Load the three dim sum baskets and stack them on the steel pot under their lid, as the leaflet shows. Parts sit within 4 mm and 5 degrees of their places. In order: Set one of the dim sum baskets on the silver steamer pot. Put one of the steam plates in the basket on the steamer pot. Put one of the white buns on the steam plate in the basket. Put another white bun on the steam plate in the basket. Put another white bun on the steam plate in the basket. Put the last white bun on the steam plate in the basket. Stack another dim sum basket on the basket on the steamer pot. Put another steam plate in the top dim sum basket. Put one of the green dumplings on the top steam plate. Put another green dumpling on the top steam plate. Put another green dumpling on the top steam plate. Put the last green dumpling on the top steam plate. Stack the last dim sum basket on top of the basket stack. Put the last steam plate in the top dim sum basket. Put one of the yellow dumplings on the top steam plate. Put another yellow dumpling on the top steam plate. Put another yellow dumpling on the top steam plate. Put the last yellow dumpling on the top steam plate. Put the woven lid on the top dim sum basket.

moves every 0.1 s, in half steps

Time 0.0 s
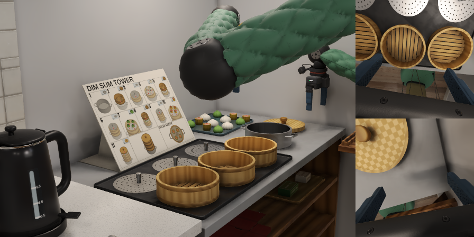C514 R638612722500600500568500573110e736594650 L533573600500600500568500574110e516534476

R502496499 L502498499
L501496486
L503496466
L505496437
L504496408
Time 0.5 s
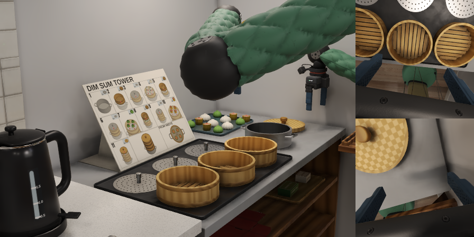C514 R638612722500600500568500574110e736594650 L533572590500600500568500574110e516532468

R502496496 L505496390
L504494380
L504494380
L505496381
L506496386
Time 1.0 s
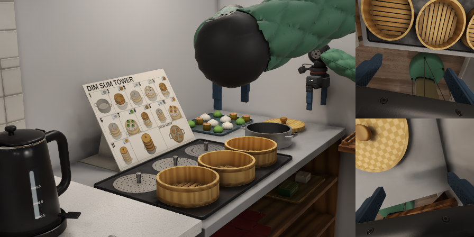C514 R638611721500600500568500573110e736594650 L534572558500600500568500573110e522521435

L505494384
L506494388
L507496396
L505496418
L505496446
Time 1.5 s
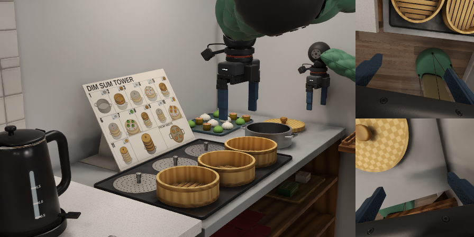C514 R639611721500600500568500573110e736594650 L535571531500600500568500573110e533499407

L503496472
L502496490
hold
hold
hold
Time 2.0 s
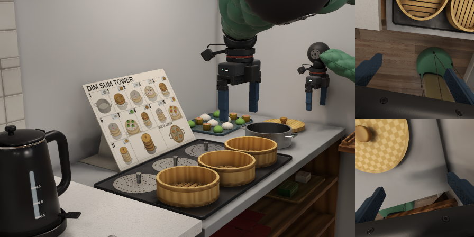C514 R638612722500600500568500574110e736594650 L535571529500600500568500573110e535495404

hold
hold
L507496499
L507494499
hold
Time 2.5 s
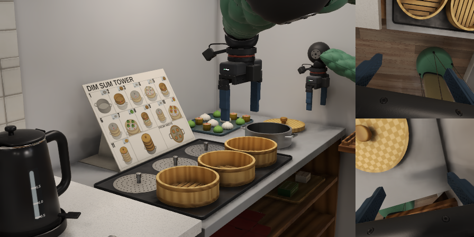C514 R638611722500600500568500574110e736594650 L536571528500600500568500573110e535495404

hold
hold
B501502501
B504508504
B509516509
B513524513
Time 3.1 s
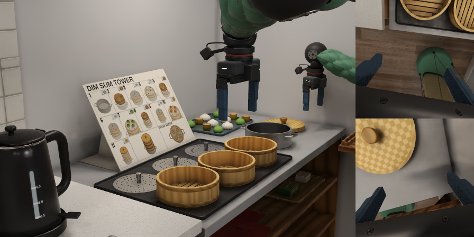C514 R633612720500600500567500574110e730594650 L533570526500600500567500574110e533495400

B517531516
B520538520
B523544523
B525547525
B526551527
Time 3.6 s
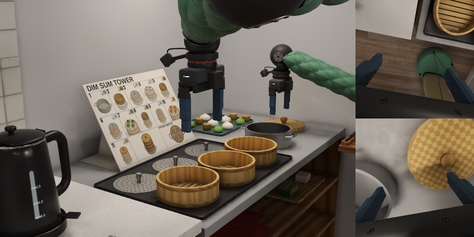C514 R594612706500600500561500579110e698594644 L509571504500600500561500579110e520495380

B527554528
B527552527
B527552528
B526551528
B524547525
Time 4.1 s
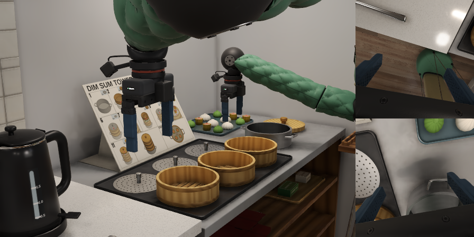C514 R545611682500600500552500585110e655594631 L482571472500600500552500585110e506495350

B522542522
B520537520
B516530516
B512523512
B508514508
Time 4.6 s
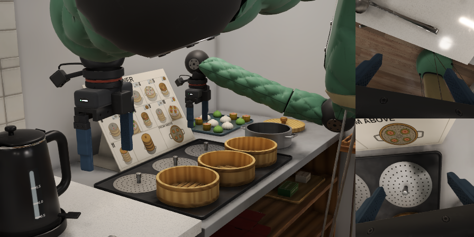C514 R515611664500600500546500589110e628594621 L466571451500600500546500589110e499495331

B504507504
hold
hold
hold
hold
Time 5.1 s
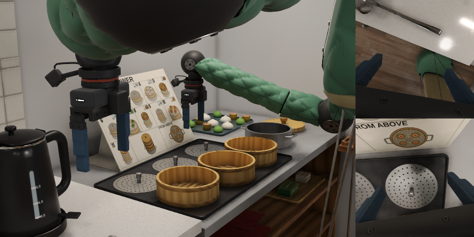C514 R512612663500600500545500589110e625594620 L466570449500600500545500589110e498495329

hold
hold
hold
hold
hold
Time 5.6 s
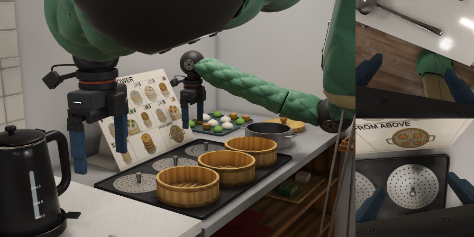C514 R512611662500600500545500589110e625594620 L465571449500600500545500589110e498495329

E495500
E474498
E442495
L502498499 E411492
E392490
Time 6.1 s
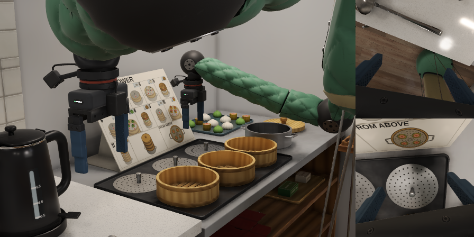C514 R512611662500600500545500589110e625594620 L465571449500600500546500589110e498495329

E392490
R503498500 E411492
E443495
hold
hold
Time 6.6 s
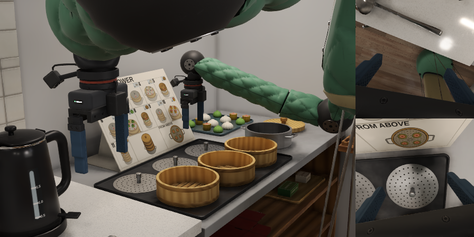C514 R512611662500600500545500589110e625594620 L465571449500600500546500589110e498495329

hold
hold
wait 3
R502496501
R501494503502500501500
R498490503503498502500e493492512
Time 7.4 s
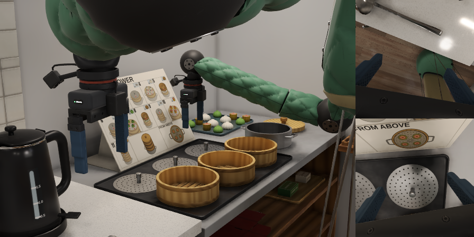C514 R511611662500600501545499589110e625594620 L465571449500600500546500589110e498495329

R496486503503498502500e497488519
R495480504503498504500e496484523
R493476505504496505500e497482526
R492474507507496504500e499478531
R491472504509496505500e499474534
